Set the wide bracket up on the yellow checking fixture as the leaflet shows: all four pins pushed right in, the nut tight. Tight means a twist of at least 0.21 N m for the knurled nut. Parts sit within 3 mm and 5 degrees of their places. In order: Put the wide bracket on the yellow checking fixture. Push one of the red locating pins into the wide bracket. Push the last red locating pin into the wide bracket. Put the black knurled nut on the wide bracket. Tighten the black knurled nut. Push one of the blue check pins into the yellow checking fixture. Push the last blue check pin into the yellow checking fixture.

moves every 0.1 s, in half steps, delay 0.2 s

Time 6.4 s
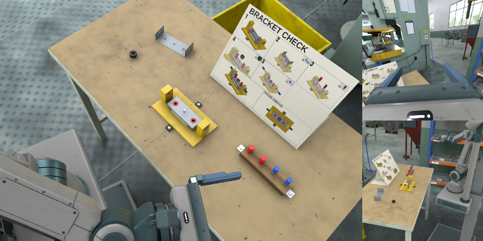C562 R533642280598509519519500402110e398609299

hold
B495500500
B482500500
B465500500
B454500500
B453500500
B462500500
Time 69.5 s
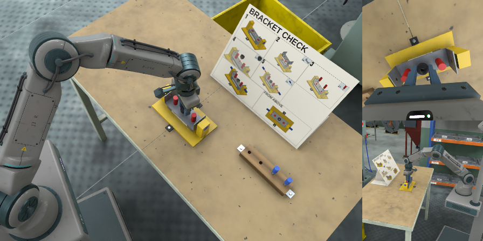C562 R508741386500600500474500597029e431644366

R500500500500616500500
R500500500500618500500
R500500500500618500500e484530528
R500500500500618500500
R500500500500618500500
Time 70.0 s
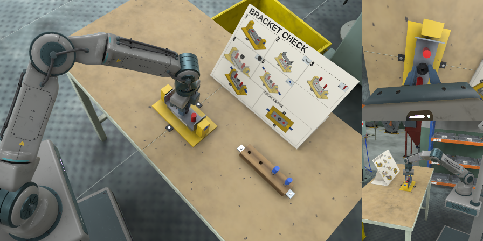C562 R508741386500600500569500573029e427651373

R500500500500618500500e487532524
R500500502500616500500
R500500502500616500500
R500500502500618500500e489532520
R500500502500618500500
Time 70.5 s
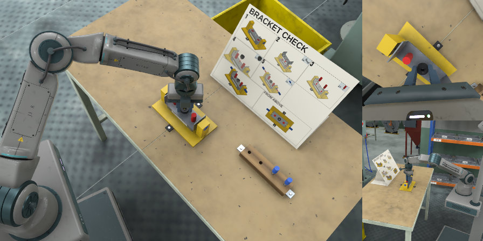C562 R508741386500600500595500470029e424658379

R500500502500618500500
R500500502502618500500e492530517
R500500502500618500500
R500500502500604500500
R500500502500562500500
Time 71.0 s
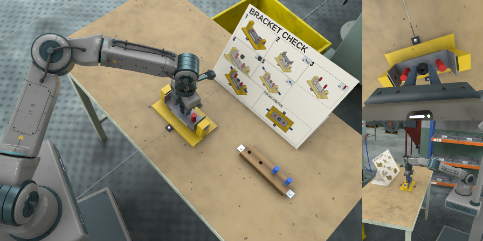C562 R508742387500600500533500406029e421666384

hold
hold
R500500502500500500511
hold
hold
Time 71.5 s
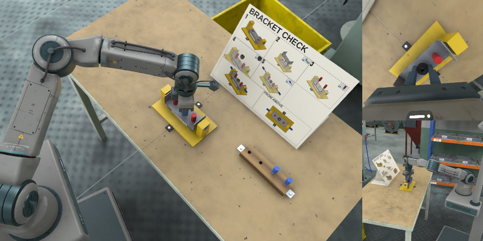C562 R508741387500600500506500400040e421668384

hold
hold
R502500498500468500500e500498498
R502500498500424500500
R500500498500392500500
R500500498500382500500e504470485
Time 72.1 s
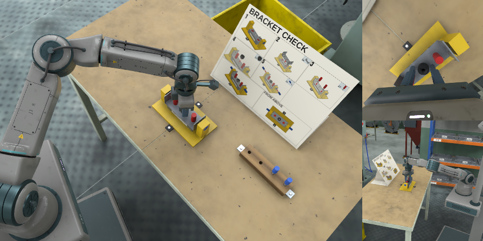C562 R508742387500600500520500402040e422667384

R500500500500382498500
R500500500500382500500e506474485
R498500500500382500500
R500500498500382500500
R500498500500384500500e509470481
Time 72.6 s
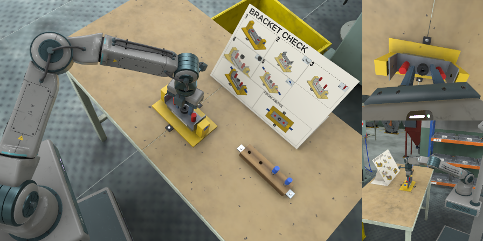C562 R508742387500600500597500475040e423659380

R500498500500384500500
R500500500500382500500
R500500500500382500500e515472476
R500500500500382500500
R500500500500382500500
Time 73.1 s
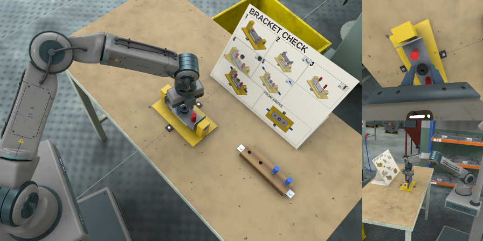C562 R508742387500600500579500561040e427651374

R500498500500382500500e517474474
R500498498500384500500
R500500500500384500500
R500500500500384500500e519478473
R500500500500382500500
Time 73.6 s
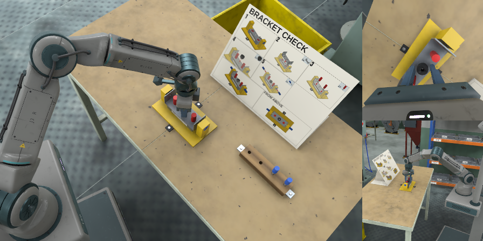C562 R508742387500600500489500599040e431645367

R500498500500382498500
R500498500500382498500
R500498498500384500500e519486473
R500500500498384500500
R500500500498382500500
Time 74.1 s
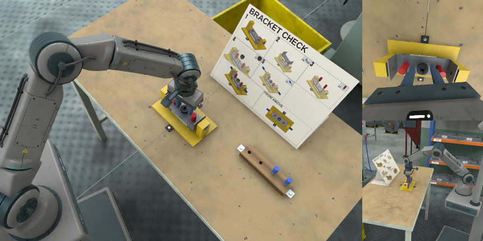C562 R508742386501600500409500542040e436640359

R500500500500382500500
R500500500500382500500
R500500500500384500500e519490473
R500500500500384500500
R500500500500382500500
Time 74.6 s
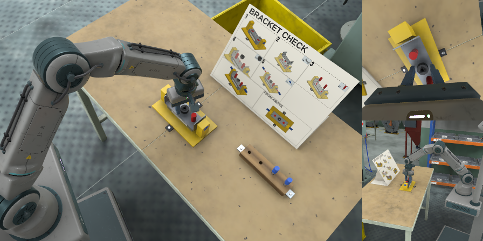C562 R508742387500600499417500445040e442637352

R500498500500382500500
R500498498500384500500e519494473
R500500500500386500500
R500500500500416500500
R502500500502458500500
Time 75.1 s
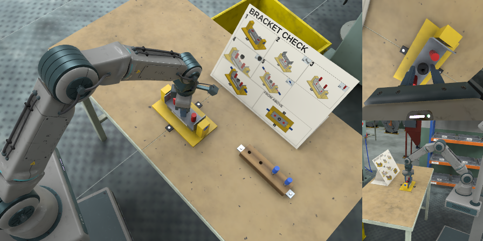C562 R508742386500600499513499401040e447635345

hold
R498500500500500500500
hold
hold
R502500500500500500460
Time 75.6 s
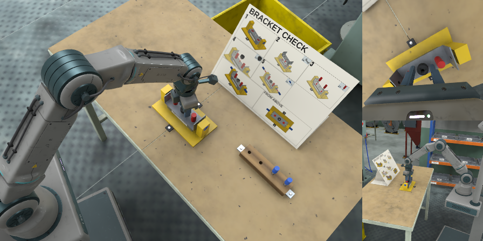C562 R508742386500600500531500405040e448635343

hold
hold
hold
R500500502500514500500
R500500500502554500500
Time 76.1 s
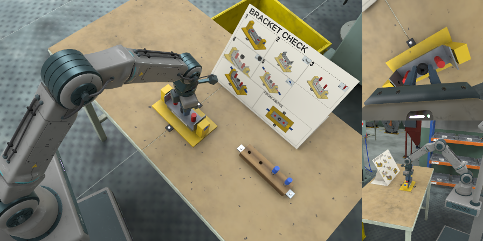C562 R508742386500600499531499405029e448635343

R500500500502594500500e479502525
R500500500500614500500
R500500502500618500500
R500500502500618500500
R500500502500618500500
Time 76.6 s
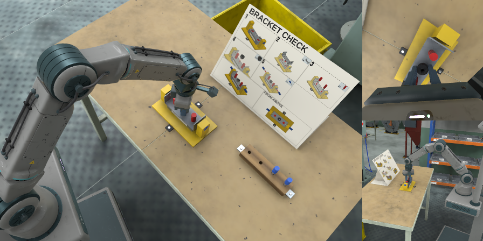C562 R508742386500600500459500409029e444636349

R500500502502618500500e476510534
R500500502502618500500
R500500502500616500500
R500500502500616500500
R500502502500618500500e476516534
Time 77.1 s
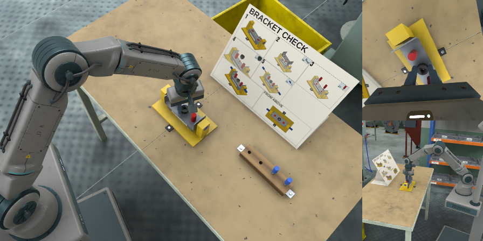C562 R508742386500600500400500498029e438638356

R500502502500618500500
R500502502500618500500
R500502502500618500500e478520531
R500502502500618500500
R500502502500616500500
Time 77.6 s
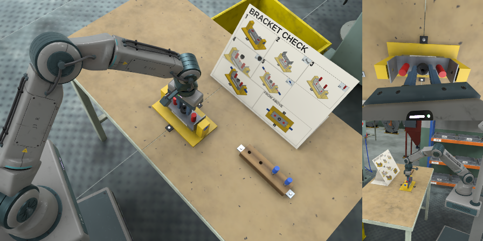C562 R508742386500600500446500584029e433643364

R500502502500616500500e480526531
R500502502500618500500
R500502500500618500500
R500502500500618500500e482530529
R500502500500618500500
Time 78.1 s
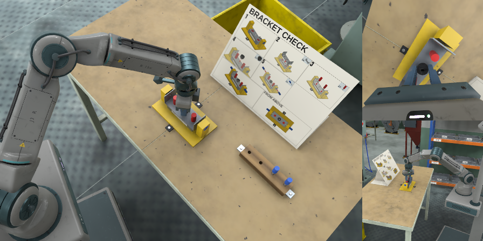C562 R508742386500600500544500590029e429648371

R500502500500618500500
R500500500500616500500e483532526
R500500500500616500500
R500500500500618500500
R500500500500618500500
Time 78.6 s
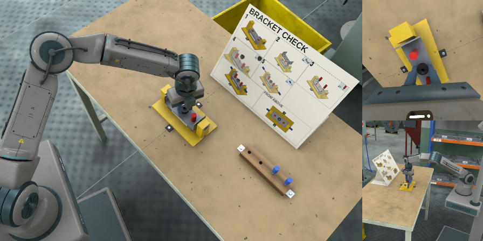C562 R508742387500600500598500520029e425656378

R500500500500618500500e489534522
R500500500500618500500
R500500500500618500500
R500500500500618500500e492530515
R498502500500618500500
